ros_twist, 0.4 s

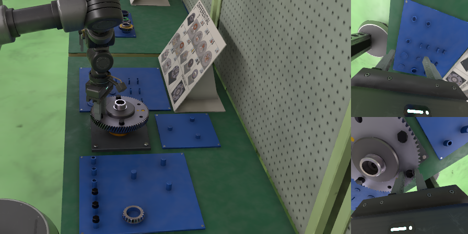R 445 -80 102, 0 0 -100, -45 -90 0, 27. L 431 300 161, 0 0 -100, 100 4 0, 75. Base. Camera 396 -1419 987, 19 81 -55, 98 -17 9

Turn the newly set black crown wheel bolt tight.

right_twist: {linear: {x: 0.000, y: 0.000, z: 0.000}, angular: {x: 0.00, y: 0.00, z: 0.11}}
right_gripper: {position: 0.012}
left_twist: {linear: {x: 0.000, y: 0.000, z: 0.000}, angular: {x: 0.00, y: 0.00, z: 0.00}}
left_gripper: {position: 0.075}
cmd_vel: {linear: {x: 0.000, y: 0.000}, angular: {z: 0.000}}
